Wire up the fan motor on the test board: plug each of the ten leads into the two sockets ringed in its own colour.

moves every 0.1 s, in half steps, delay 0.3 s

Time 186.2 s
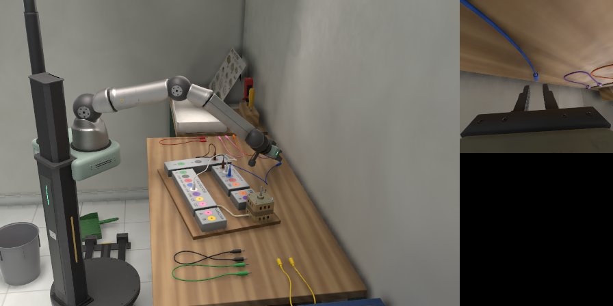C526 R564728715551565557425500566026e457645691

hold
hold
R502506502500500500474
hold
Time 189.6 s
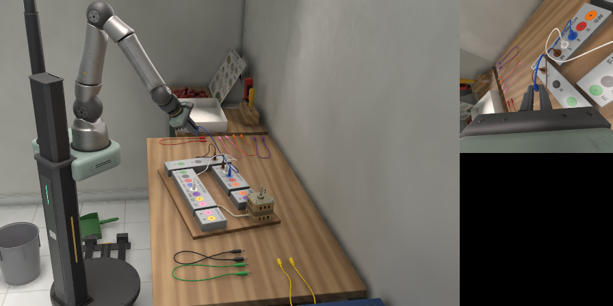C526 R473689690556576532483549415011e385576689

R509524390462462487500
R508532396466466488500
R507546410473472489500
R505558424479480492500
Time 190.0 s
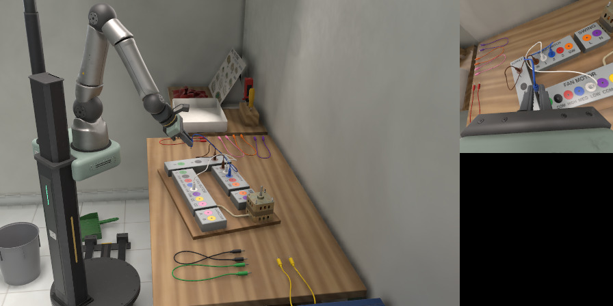C526 R471693666557578527516521404011e388577684

R506562444487488496500e550532448
R504558462494494499500
R502546476
R502530488
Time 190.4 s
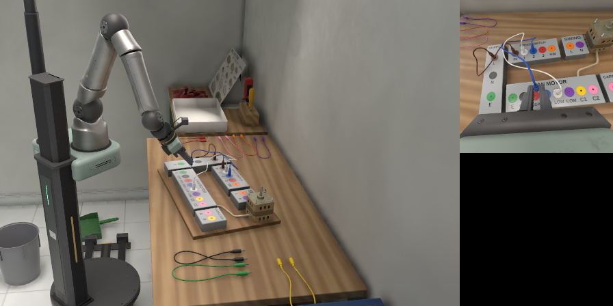C526 R473704647557579523535502406011e401583673

R501514496
hold
hold
hold
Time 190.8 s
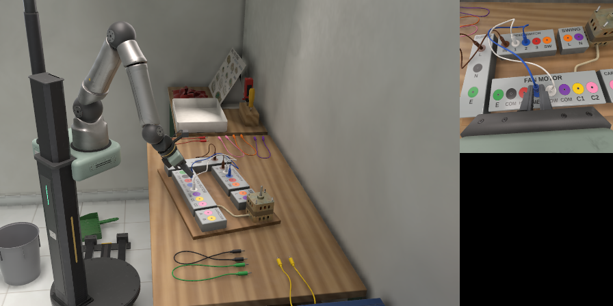C526 R473713643557579523537500407011e408589665

hold
R500512502
R497526504
R498528502
R500520500
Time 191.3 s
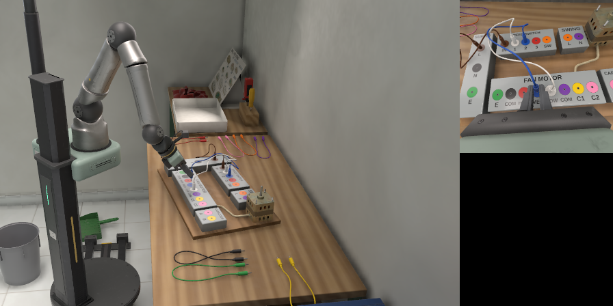C526 R473713643557579522537500407011e408589665

R500512500
R500508502500500500500
hold
R497502504
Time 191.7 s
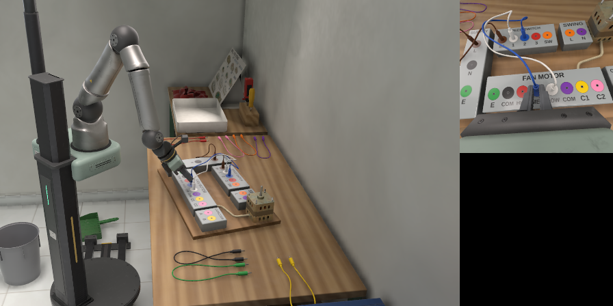C526 R473717643557579522537500407011e411592663

hold
hold
R497510504
R497520504
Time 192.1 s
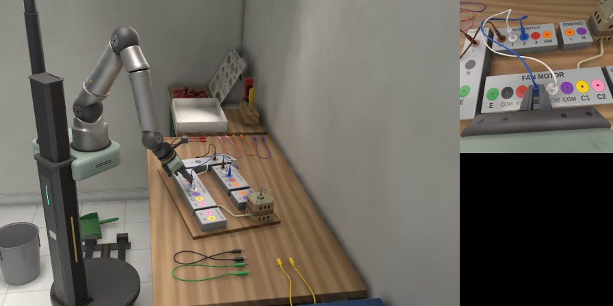C526 R473718643558579522536499407011e412592663

R499526504
R499528504
R499524504
R499520504
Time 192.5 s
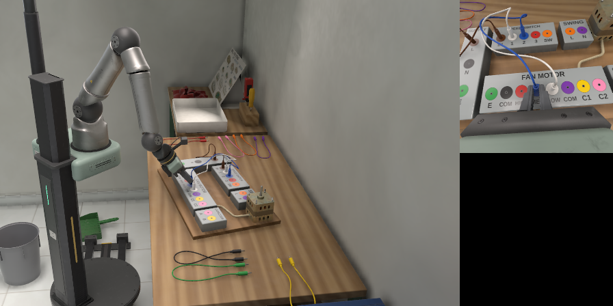C526 R473720643558578522536499407011e413593662

R499510504
R499498504
R499496504
hold
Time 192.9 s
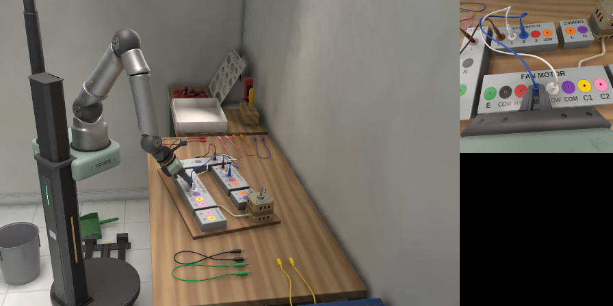C526 R473721643559577523536499407011e414594661

hold
R499498504500500500512
R499500504
hold
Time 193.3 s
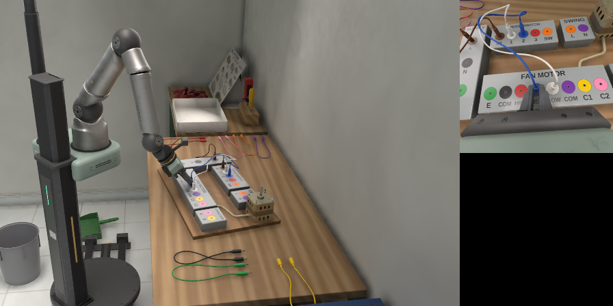C526 R473721643557579522536499407011e413594662

R498500500
R492488497
R487474494
R483456493
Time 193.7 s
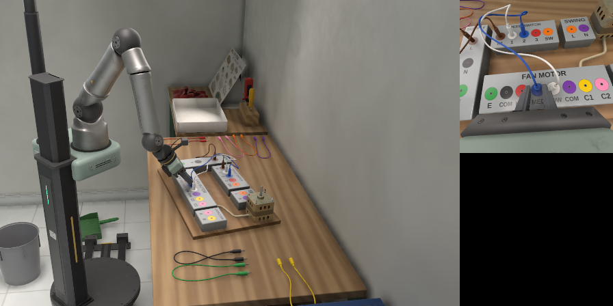C526 R473721643557579522536499407023e413594662

R479440492500498500500
R480424497498496500500
R485416504494492499500
R492424523488484498500
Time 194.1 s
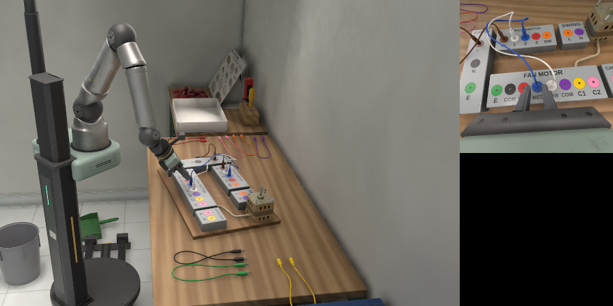C526 R470713642557579522536499407023e409590664

R503442543482476497500
R511464565474464500500
R515484580467454502500
R523494589464448506500
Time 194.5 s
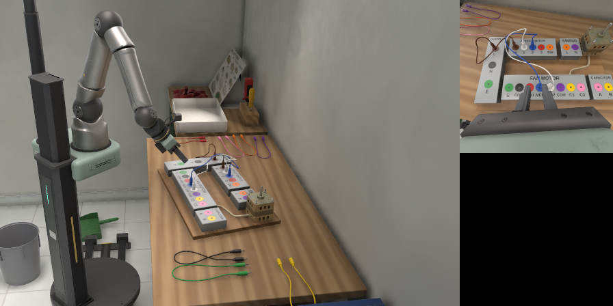C526 R467696645556580522545492411023e395581674

R529496592464446510500
R529498600465442512500
R526500606468442511500
R527500612470440509500
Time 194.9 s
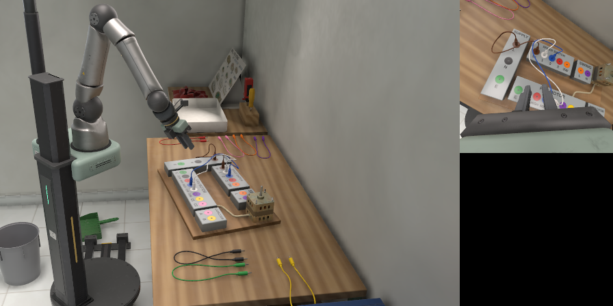C526 R471693663546586519573475437023e389578683

R529500617473438505500
R526508620476438500500
R521516625477438494503
R512526628478438488500
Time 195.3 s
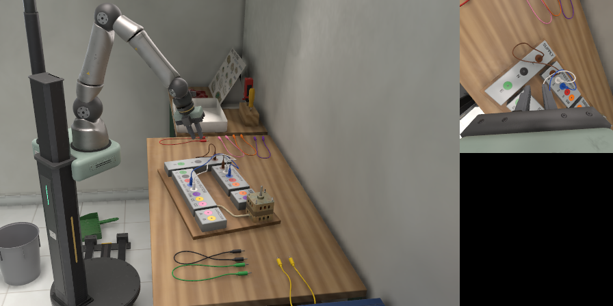C526 R478692687532594515594471483023e391578690

R505536625479438480500
R494544619476440474500
R487548611475442469500
R487540589479454470500
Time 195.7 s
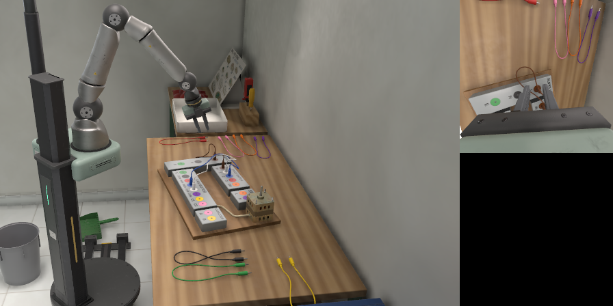C526 R481696712530595512591468527026e397580698

R487530563484466475500
R487524553486470477500
R489524553484470477500
R488526559478468474500e470530602
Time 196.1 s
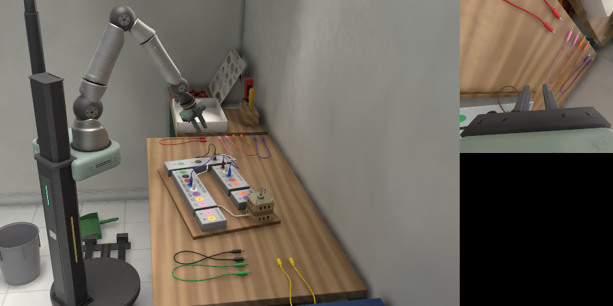C526 R479706737547588511559460570026e399583712

R485526562475466471500e465538608
R483528564471462471500e452550615
R475532565463458467500e431568628
R473530564459460469500e416580624
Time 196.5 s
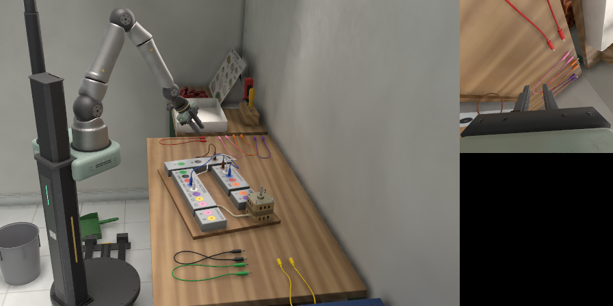C526 R476712749559580512532463587026e395588732

R480526559464466475500
R491522551470474483500
R498516536479482490500
R498510524487490496500
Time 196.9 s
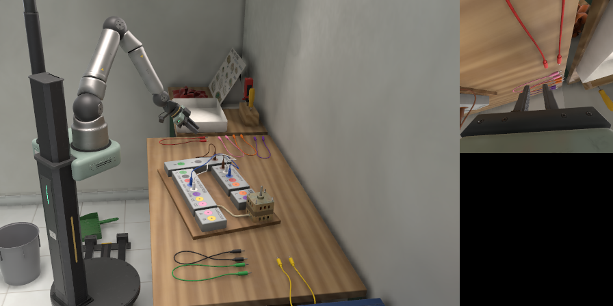C526 R471718763573568512497486599026e381601758

R499504508494496499500
hold
hold
hold
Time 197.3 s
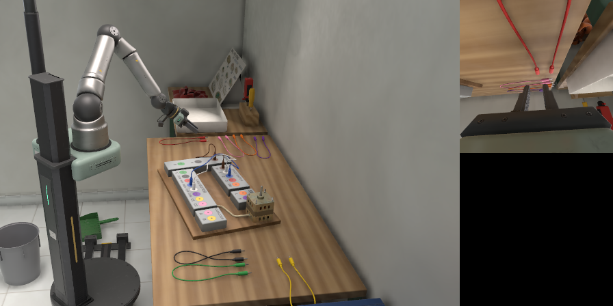C526 R471721770576564511485501599026e371612770

R506510501
R514520502
R523534506
R530544505
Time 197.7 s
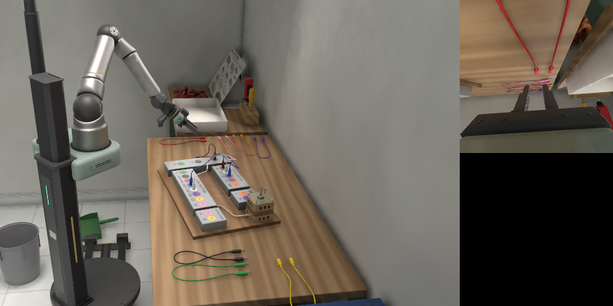C526 R471721770576564511485500599026e370612770

R528548505
R524544504
R514530502
R508516501
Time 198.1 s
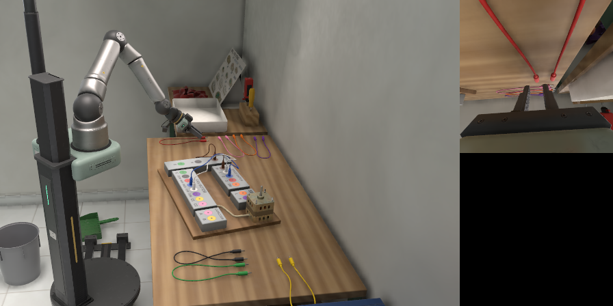C526 R476730771576564511485500599026e376619774

R502506502
hold
hold
R502506500500500500475
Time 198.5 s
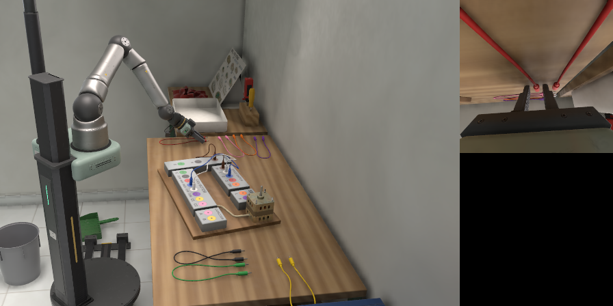C526 R479735772576564511485500599026e381625776

hold
R502506502
hold
hold
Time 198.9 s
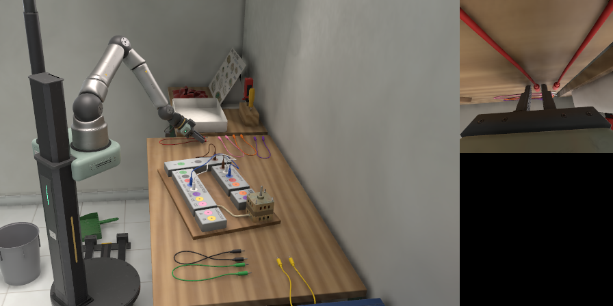C526 R479735772576564511485500599011e381625776

hold
R501492504
R501474504
R502444502e491448470
R504418503502502500500
R505392507508506501500
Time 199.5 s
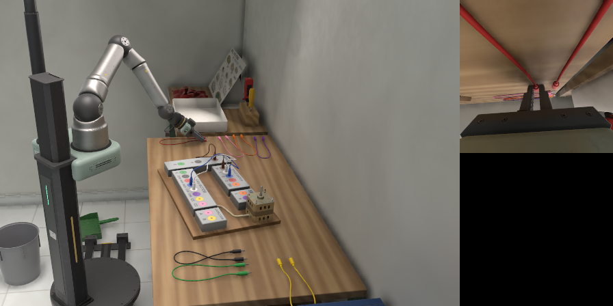C526 R479733772576564511485500599011e380625776

R506374513513512504500
R508366514521518506500
R509364516527522507500
R509366516531526507500
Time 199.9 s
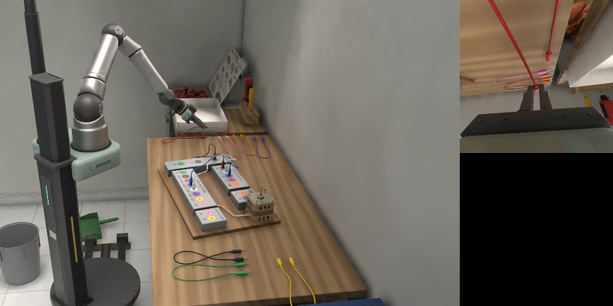C526 R479713773575565512488496599011e376610767

R511366516533528508500
R513366517535528508500
R516366513535528508500e467478470
R523366506533530508500e477488482
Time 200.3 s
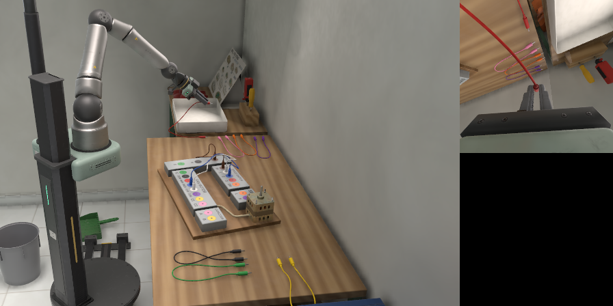C526 R481683777574566513507474596011e368594751

R530370503533530508500e494490485
R540378491533530510500e512492488
R548394482533528510500e528494491
R555420473533528508500e540496493
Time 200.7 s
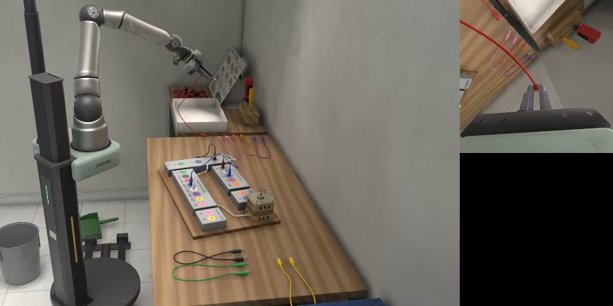C526 R486653779572568514530451582011e361588743

R559446462533530508500e547498496
R563474450533530510500e556500495
R569494439533530510500e562502492
R576502426533530510500e567504487
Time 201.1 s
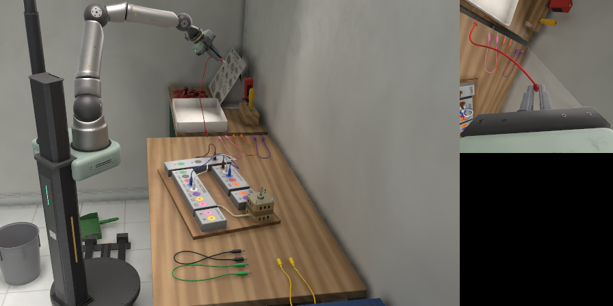C526 R496632774571569516550436559011e367587741

R579504418533530510500e573508486
R583506409532530512500e582512484
R586506401532530512500e589516479
R587506395531530509500e592522475
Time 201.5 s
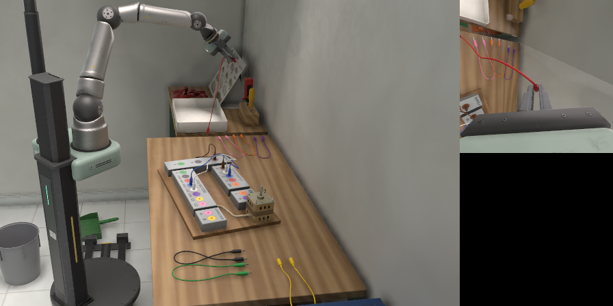C526 R512630760569571517566430528011e380587739

R586506391531532509500e595528470
R580506390531532511500e594530463
R573506393531530511500e590534459
R564504399531532509500e583536455
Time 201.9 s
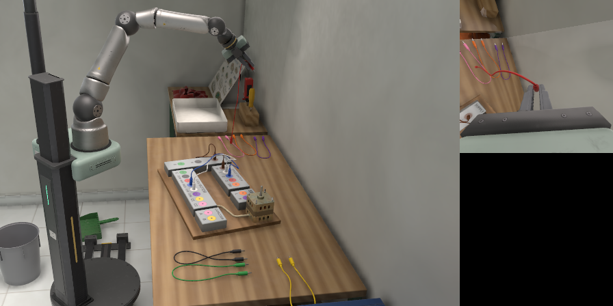C526 R531632738567572518574433494011e400591735

R557504406531532511500e574536450
R549504415531532511500e568536447
R544504422531532511500e560538447
R536508435531532511500
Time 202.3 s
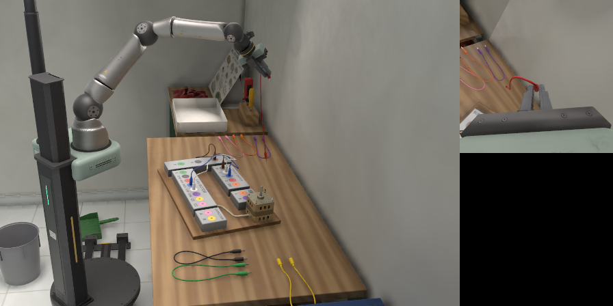C526 R545633717565574519575443465011e420599726

R530516444531532511500
R522536453529532511500
R517558460528532513500
R509584469528532513500
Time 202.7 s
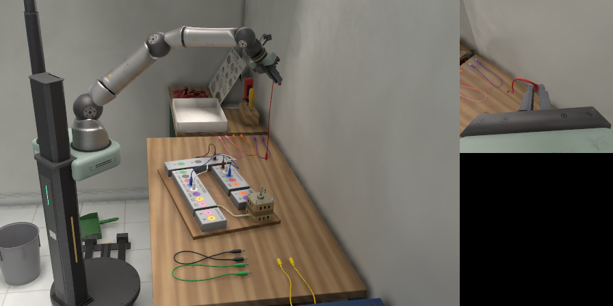C526 R556634699563575521565465433011e434607714

R499606471526530513500
R482616477521524510500e503510521
R466614474515518507500e496502524
R451608465509512506500e489492514
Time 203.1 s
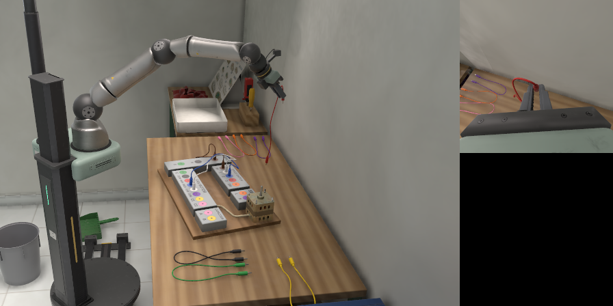C526 R559650690561576523548488413011e439612709

R437600455506508503500e487484502
R426588447e485480493
R417582441500500502500e489480484
R412572436e490480478
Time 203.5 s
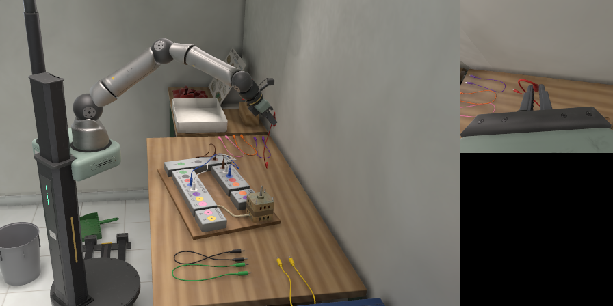C526 R551675683560576523537499407011e439613713

R410566436e493484472
R414566436e499492469
R421570442e507502469
R437568455
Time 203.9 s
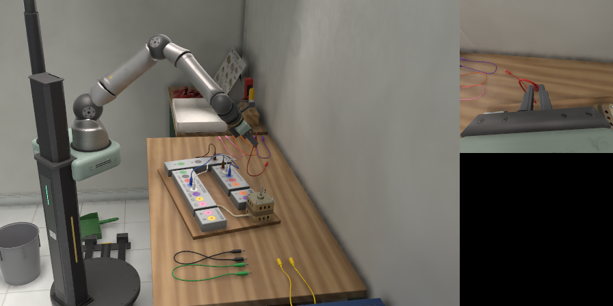C526 R532692670560576523536500407011e436608710

R455562468
R473548479
R486532489
R495516495
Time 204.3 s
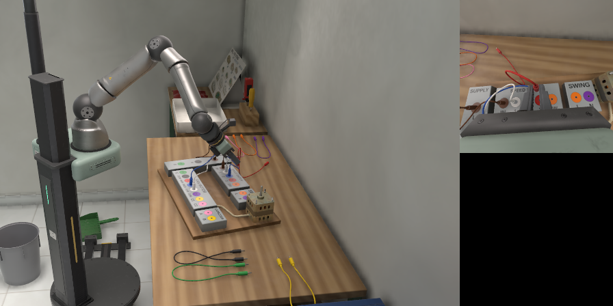C526 R516707658560577523536500407011e437608703

hold
R500500500
hold
hold
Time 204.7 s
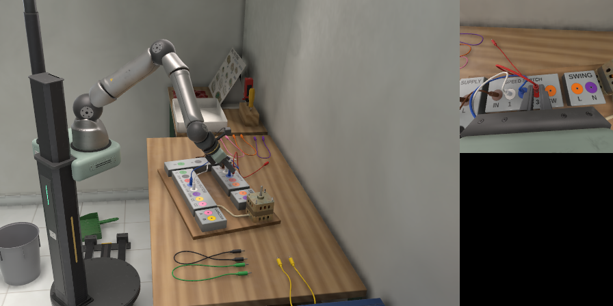C526 R513713656560577523537500407011e440611701

hold
R500512500
R500524500
R500526500
R500520500
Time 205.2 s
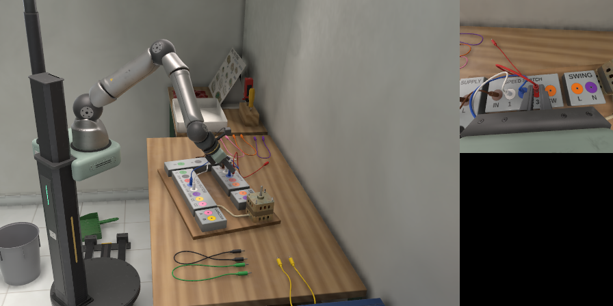C526 R513713656560577523536500407011e440611701

R500512500
R500504500
hold
hold
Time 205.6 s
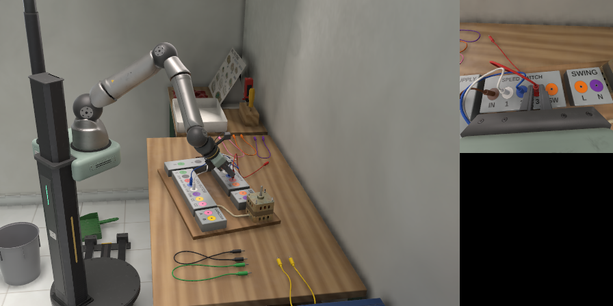C526 R513718656560577524537500407011e442614700

R500512500
R500522500
R500528500
R500530500
hold
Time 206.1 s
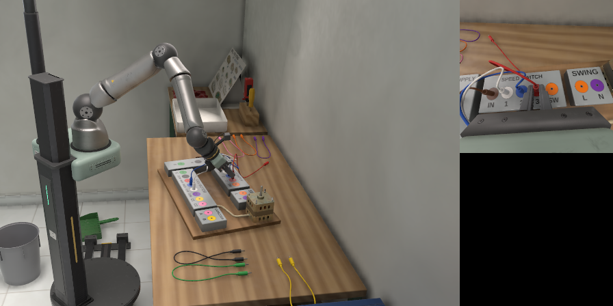C526 R513719656560576524537500407011e442614700

hold
R500508500
R500498500
R500496500
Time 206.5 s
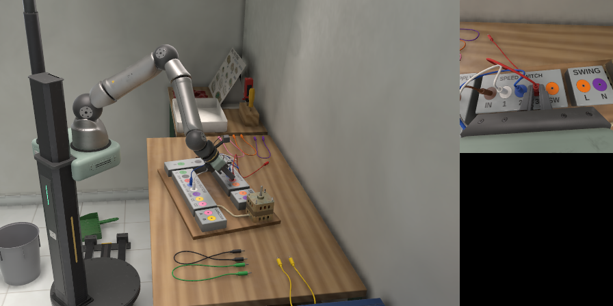C526 R513721656561575524537500407011e443615699

hold
hold
R500498500500500500512
R500500500
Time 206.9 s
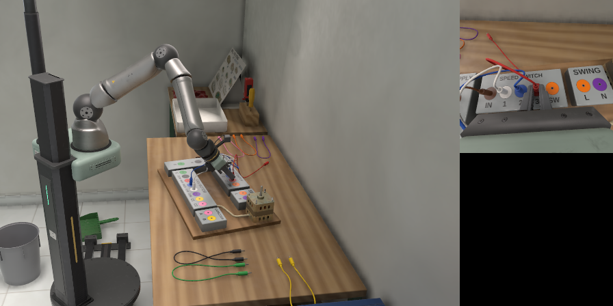C526 R513721656560577523536500407011e443615699

hold
R498500500
R492490497
R487476496
R481456493e479470506
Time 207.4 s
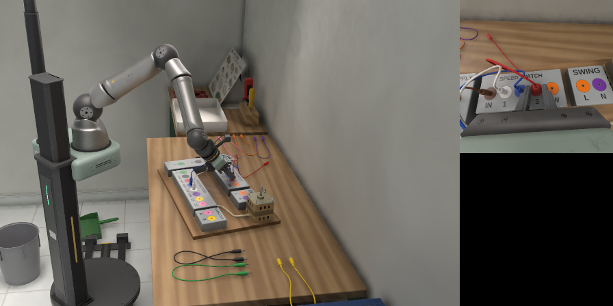C526 R513720656560577523536500407023e443615699

R477438492e468460507
R479422494504502501500e459450505
R484418499508506503500e454450506
R500428512515514507500e462462510
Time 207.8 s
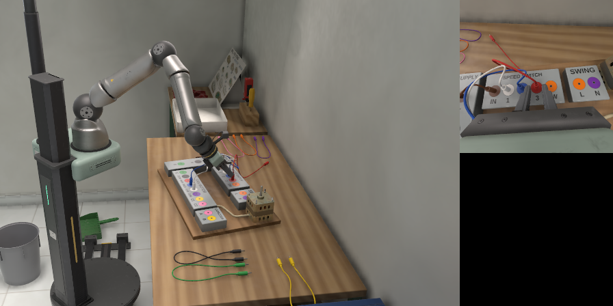C526 R511717655560577523536500407023e440611700

R514446525525522508500
R528468539534530512500
R535488547540538517500
R540500553545542522500
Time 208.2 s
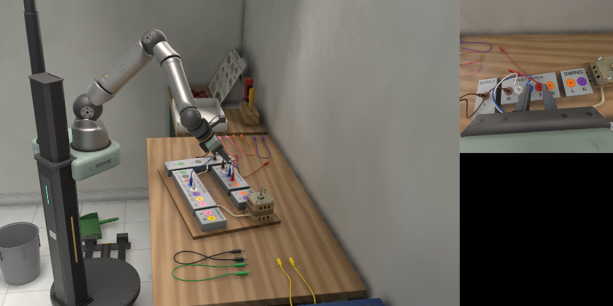C526 R508698655559577525531507405023e431601701

R541502556547544522500
R541504556547544522500
R541506556547544524500e518522515
R541510554546544526500
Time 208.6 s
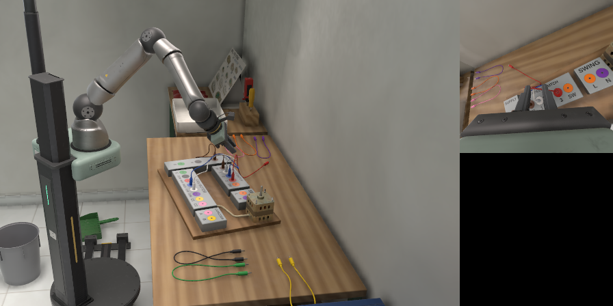C526 R515694665557576531502537407023e430601704

R540514553546542528500
R536520549546542528500
R535528547546544530503
R535534547543542532500
